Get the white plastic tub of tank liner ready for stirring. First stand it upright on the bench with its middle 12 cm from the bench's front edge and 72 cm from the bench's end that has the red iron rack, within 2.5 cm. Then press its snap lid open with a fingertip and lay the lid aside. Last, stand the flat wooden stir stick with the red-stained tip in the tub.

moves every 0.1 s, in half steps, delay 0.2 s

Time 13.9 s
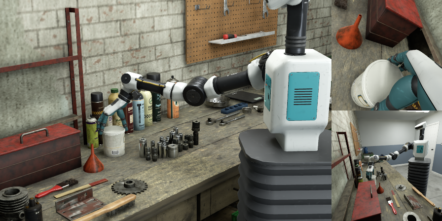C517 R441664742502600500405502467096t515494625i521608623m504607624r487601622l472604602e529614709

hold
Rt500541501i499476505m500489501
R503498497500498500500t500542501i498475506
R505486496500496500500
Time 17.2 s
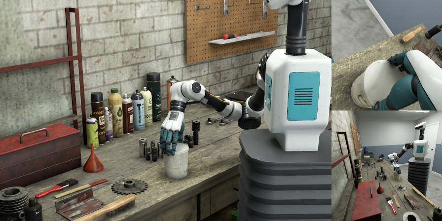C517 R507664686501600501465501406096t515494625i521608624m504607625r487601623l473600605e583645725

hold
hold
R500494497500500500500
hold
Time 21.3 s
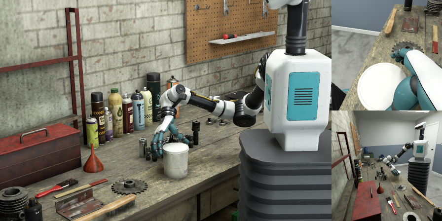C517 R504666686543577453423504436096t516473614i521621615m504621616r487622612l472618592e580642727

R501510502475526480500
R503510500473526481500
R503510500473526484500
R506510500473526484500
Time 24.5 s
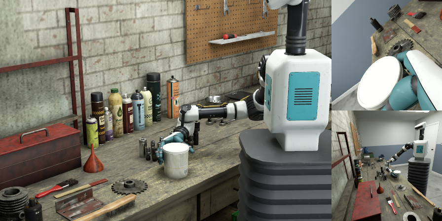C517 R505671685526527407403506475096t514478618i521608623m504604625r488605621l472602603e594638733

Rm500495500r500495500
Rm500495500r500495500l501498501
Rm500495500r500495500l501497502
Rt500506502i500495501m500498500r500499500l500495503
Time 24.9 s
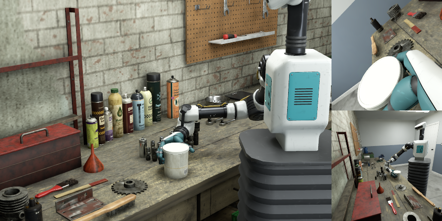C517 R505671684526527407403506475096t515477617i521608623m504598625r488598621l472603603e594638733

Rt500525507i500485504m500494500r500498501l500496502
Rt501543507i499476505m500488500r500497501
Rt503544503i499475503m500484499r500490501
Rt502540501i500476502m500478498l500499501
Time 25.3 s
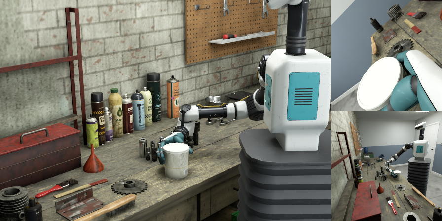C517 R506671685526527407403506475091t515492623i521599626m504596625r488597622l472598606e594638733

Rt501552500i500467499m500471496r500490501l500489503
Rr500490500
Rt500552500i500472499r500490500
Rt499554500r501490500l500499500
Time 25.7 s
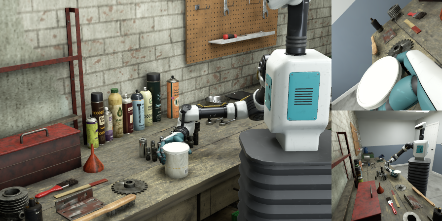C517 R505671685525527407403506475088t517491623i520593626m504593626r487594622l472590609e594638733

hold
R500502497t496554500r501490500
R499506496502500499500
R497510497504502499500t495553500
R499510498507502499500
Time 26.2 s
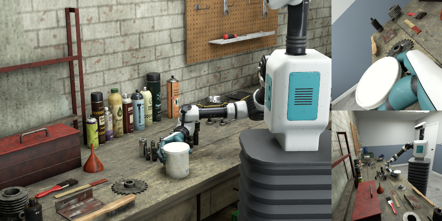C517 R506671684526527407403506475087t518490623i520592626m504592626r488593622l472589609e594638733

R499510498511500501500t493553500i500475499
R497510500517500501500
R497508500520500502500
R497508500518502500500t491552500l500501500
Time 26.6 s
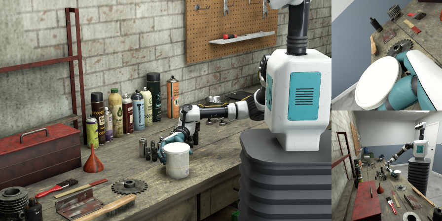C517 R506671684525531408403505475087t519490623i522592626m505592626r488593622l473589609e595638733

Rt499558498i498473498m499478496r499494500l500499500
R497510500
R497510500506500498500
hold
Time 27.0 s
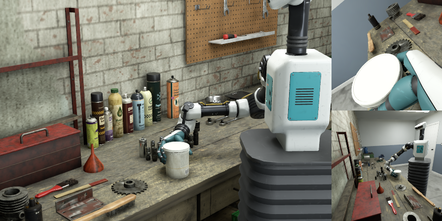C517 R506671684524538411403505476087t519491624i522593626m505592626r488593622l473588610e595637734

hold
R498508501t497545502i499477500m499481498r500494500l499501500
R498506501t498517503i500491501m500493500r500498500l500501500
R500504500t500499500i500501500m500501500r500501500
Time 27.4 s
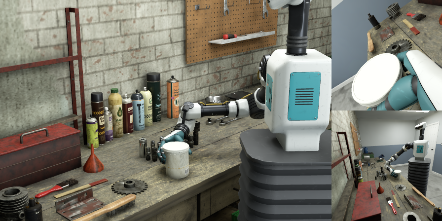C517 R506671684524539411403505476086t521492624i522593625m505593626r488593622l473587610e595637734

R500502500t500498499i500502500m500503500r500503500l500502499
Rt500497498i499504500m499504500r500504500l500504499
Rt498491494i499521493m499521494r500520495l499519491
Rt496479483i499528487m499523491r500523492l496531481
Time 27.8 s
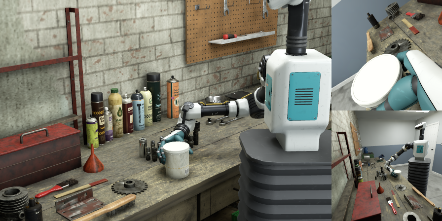C517 R506672684524539411403506476096t521486622i522596625m506596626r488596622l473588609e596636734

Rt494478478i500520490m499517492r500516493l498526482
Rt496486489i500507495m499509494r499509494l500512490
Rt505492496
Rt510503503
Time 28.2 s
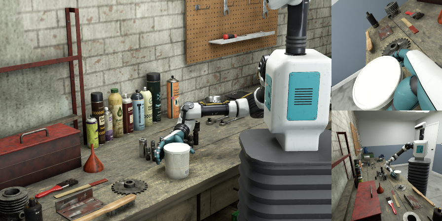C517 R506672684524540412403507476096t505472612i521622614m505618618r488618615l471617592e596636734

Rt503505505
Rl500501499
R499494498505494503500t500502501
R498488501516484507500t500502501
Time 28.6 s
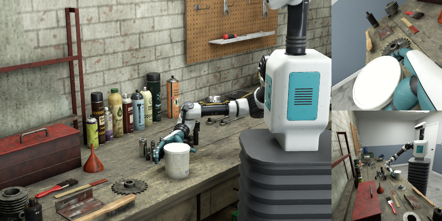C517 R506672684525540412403507476096t515471613i521621614m504622615r487622612l472617592e596636734

R498484501525476511500
R497484500528474511500
R497484497528472511500
R497484497527472514500
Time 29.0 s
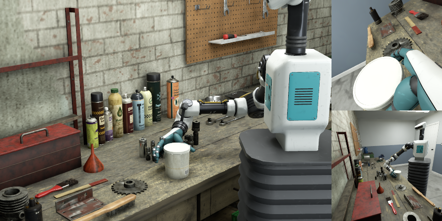C517 R506671685531550419406506467096t515473614i521621614m504622615r487622612l472618592e592636734

R497482497529472515500
R497484497527472516500
R498484494526472518500
R499486493524470519500
